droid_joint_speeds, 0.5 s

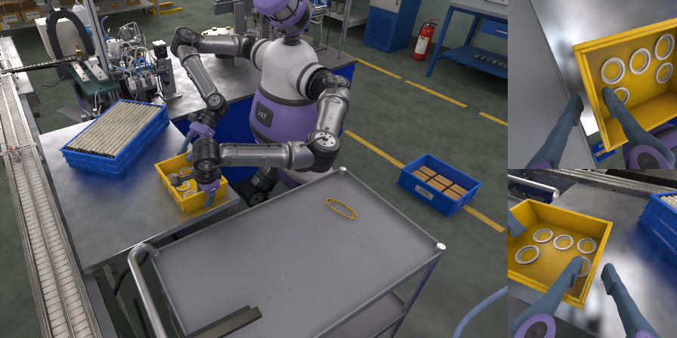R joints 106 1 -113 96 -136 62 -70, 561 99 981, 78 24 -58, 20 -97 -14, 32. L joints 85 43 -76 68 98 -93 26, 594 300 965, -4 -28 -96, 2 -96 28, 32. Torso joints 203. Camera 885 1002 1699, -43 -64 -64, -83 56 0

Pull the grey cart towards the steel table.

[0.14, 0.25, 0.15, 0.04, 0.28, -0.10, -0.17, 0.77, 0.17, 0.04, 0.07, 0.10, 0.03, -0.23, 0.11, 0.68, 0.000]
